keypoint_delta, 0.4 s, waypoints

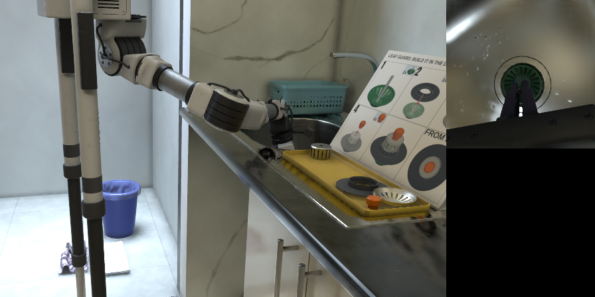R 245 491 1415, 32 95 -2, -5 -1 -100, 7. Base. Camera 1196, 1 28 96, 100 -4 0

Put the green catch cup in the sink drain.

R500500500501500519499500481 B500500500
